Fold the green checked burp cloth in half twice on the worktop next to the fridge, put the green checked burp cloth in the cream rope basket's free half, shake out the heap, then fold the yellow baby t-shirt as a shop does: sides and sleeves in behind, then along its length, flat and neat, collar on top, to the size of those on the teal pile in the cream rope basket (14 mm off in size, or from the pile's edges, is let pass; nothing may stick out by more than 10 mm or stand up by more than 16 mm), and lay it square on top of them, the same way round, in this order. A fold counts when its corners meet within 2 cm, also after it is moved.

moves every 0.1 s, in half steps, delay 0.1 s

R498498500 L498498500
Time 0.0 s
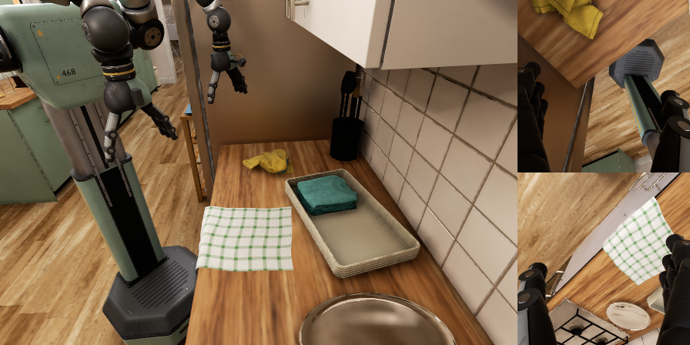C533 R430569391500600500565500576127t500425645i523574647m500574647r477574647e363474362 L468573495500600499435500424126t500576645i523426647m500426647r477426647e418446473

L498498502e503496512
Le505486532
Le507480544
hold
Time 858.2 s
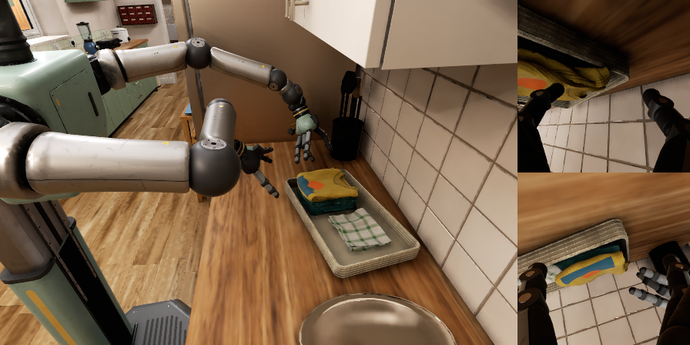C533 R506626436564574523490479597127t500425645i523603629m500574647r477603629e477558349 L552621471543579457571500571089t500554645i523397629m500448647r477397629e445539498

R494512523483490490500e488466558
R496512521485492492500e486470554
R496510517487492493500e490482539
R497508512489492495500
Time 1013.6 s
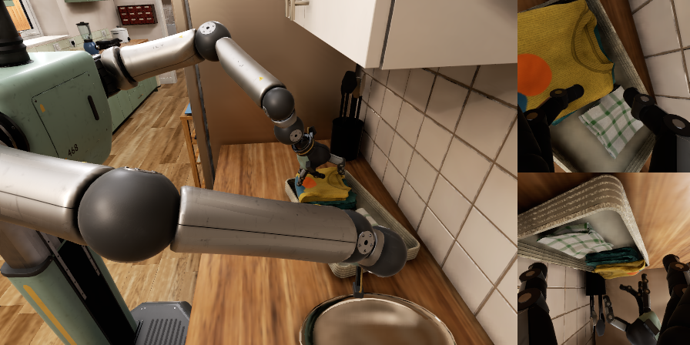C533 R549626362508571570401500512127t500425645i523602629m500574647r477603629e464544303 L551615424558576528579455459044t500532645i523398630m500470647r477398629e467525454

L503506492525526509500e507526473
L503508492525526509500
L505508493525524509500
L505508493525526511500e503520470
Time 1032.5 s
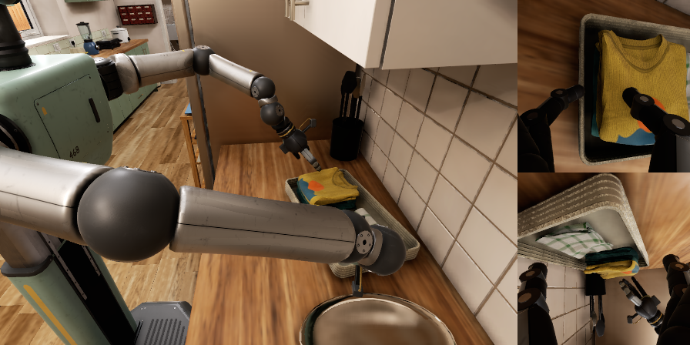C533 R549626362508571570401500512127t500425645i523602629m500574647r477603629e464545303 L544624454561579496519480404042t500531645i523397629m500471647r477397629e447547507

L498508498t500498500m500502500
L498508500t500499500m500501500
L500508500t500499500
L500508500
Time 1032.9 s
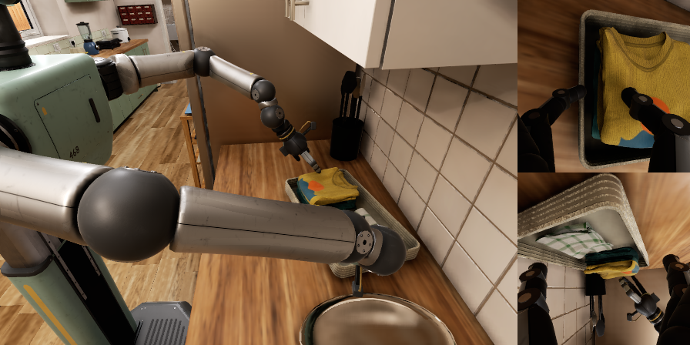C533 R549626362508571570401500512127t500425645i523602629m500574647r477603629e464545303 L544626454561579496519480404038t500529645i523397629m500473647r477397629e447548507

L498508498498500498500t500498500m500502500
L498506498t500494499i500502502m500508498r500502502
L496506498496500498500t500497500i500500501m500502500r500500501
L498504498t500496499i500501501m500506499r500501501
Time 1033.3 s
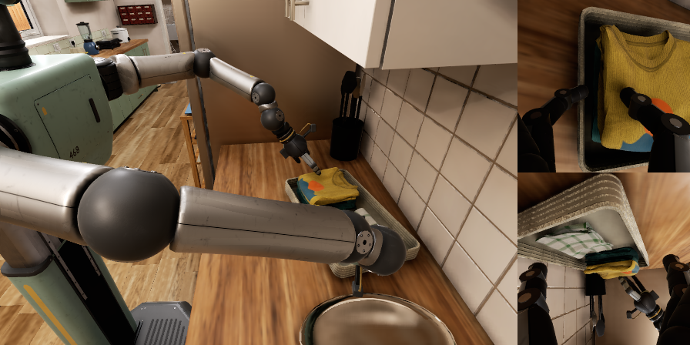C533 R549626362508571570401500512127t500425645i523602629m500574647r477603629e464545303 L544628453562578495519479404035t500528645i523398629m500475646r477398629e447549507

L498506496496500498500t500499500i500500499m500499501r500500499
L498504496t500498500m500503500
L498504498498500498500t500494499i500501500m500508498r500501500
L498504496496500498500t500501500i500497497m500500501r500497497
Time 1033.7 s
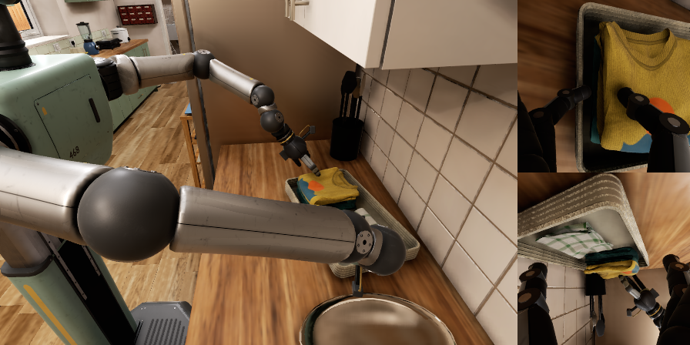C533 R549626362508571570401500512127t500425645i523602629m500574647r477603629e464545303 L544629453563578493519476405028t500524645i523401633m500479646r477401633e446550508

L498506496t500497499i500496497m500504499r500496497
L498504498498500498500t500500501i500494495m500497501r500494495
L498504498496500498500t500500501m500501500
L498504498t500497499i500499499m500506498r500499499
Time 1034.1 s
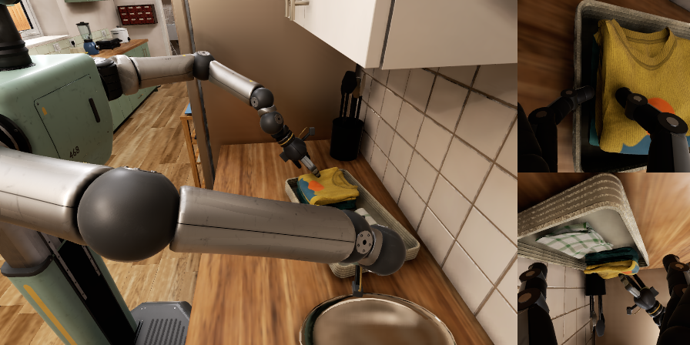C533 R549626362508571570401500512127t500425645i523602629m500574647r477603629e464545303 L544631453563577491519474405023t500522644i523399630m500482646r477399631e446551508

L498504498498500498500t500498500i500499499m500500501r500499499
L498502498498500498500m500502500
L498500498t500495499i500502501m500505499r500502501
L498500498498500500500t500499501i500500499m500499501r500500499
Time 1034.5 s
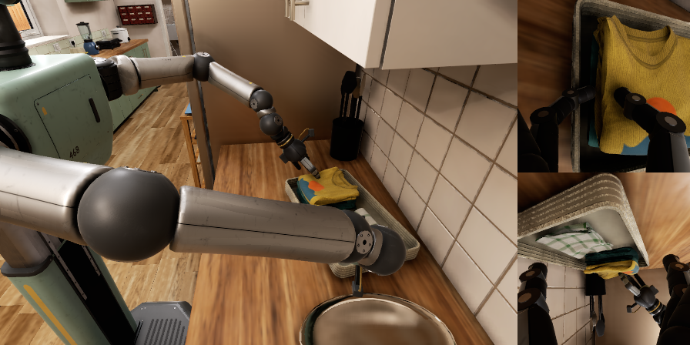C533 R549626362508571570401500512127t500425645i523602629m500574647r477603629e464545303 L544632452564576490519472406019t500521644i523398629m500484646r477398629e445552509

Lt500499500i500500499m500501500r500500499
L498500498t500495499i500501502m500507498r500501501
L498500498t500490496m500516493r500502502
L498502498498500498500t500488496i500505504m500517493r500505504
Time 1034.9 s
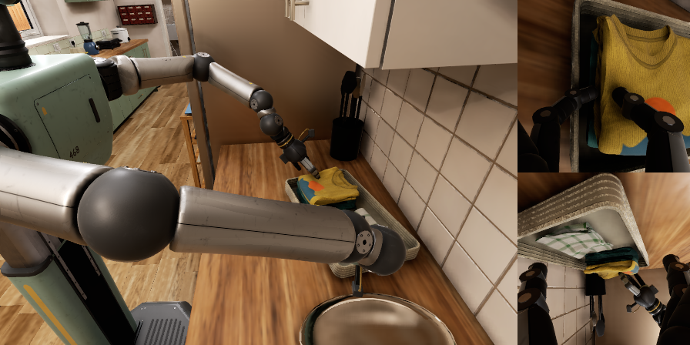C533 R549626362508571570401500512127t500425645i523602629m500574647r477603629e464545303 L544632452564576489519471406012t500518644i523399630m500488645r477399630e445553509

Lt500492497i500506505m500509496r500506505
Lt500496499i500506505m500503500r500506505
Lt500498500i500507505m500500501r500507505
Lt500500501i500507505m500498502r500507504
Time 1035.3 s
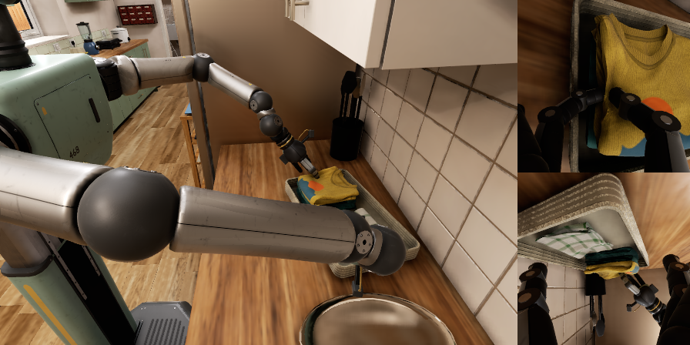C533 R549626362508571570401500512127t500425645i523602629m500574647r477603629e464545303 L544633452564576488519470407003t500514643i523405635m500494643r477405635e445553509

Lr500507504
Li500503502m500498501r500503502
Li500499499r500498500
Li500496497m500498501r500495497
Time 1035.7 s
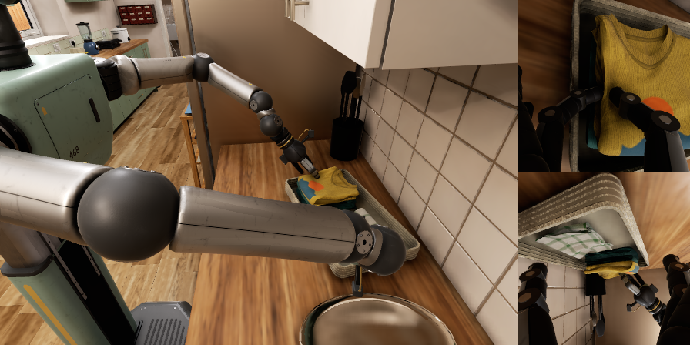C533 R549626362508571570401500512127t500425645i523602629m500574647r477603629e464545303 L544633452564576488519470406005t500515644i523411639m500491645r477412639e445553509

Lt500500501i500494496r500494496
Li500494496r500495496
Li500495496r500495496
Li500496497r500496497
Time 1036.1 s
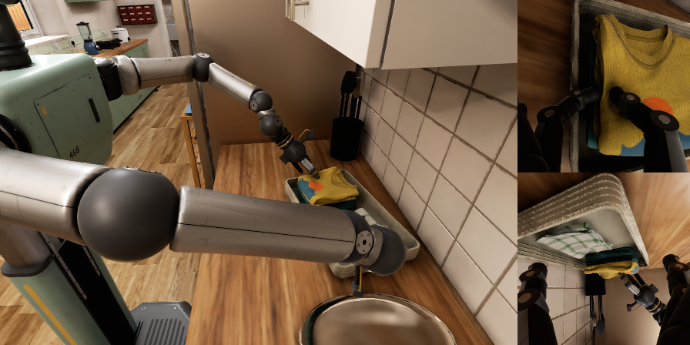C533 R549626362508571570401500512127t500425645i523602629m500574647r477603629e464545303 L544633452564576488519470406007t500515645i523406636m500490646r477406636e445553509

Lr500497498
Li500498498r500497498
Li500499499
hold
Li500498499
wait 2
Lr500499499
